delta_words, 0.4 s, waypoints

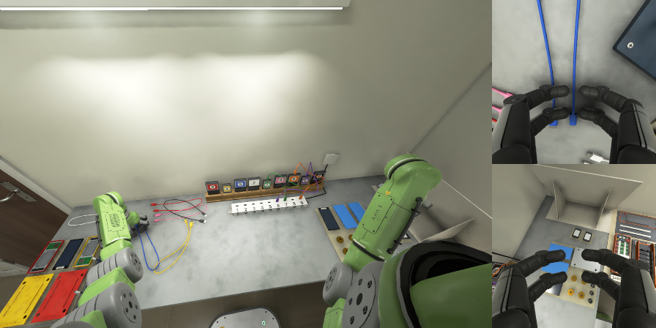R 535 478 325, 59 77 26, 41 0 -91, 21, tips 18 -18 131, 18 18 131, -18 18 131, -18 -18 131. L -532 803 353, 0 100 1, -80 1 -61, 12, tips 19 14 131, 18 -14 130, -18 -14 130, -18 14 130. Base. Camera 803, 0 69 72, 100 0 0

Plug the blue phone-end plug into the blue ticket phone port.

R right 0 tipaway 0 close 1t500500500i500500500m500500500r500500500 L down 5 tipaway 0 open 1t500500500i500499500m500500500r500500500 B500500500
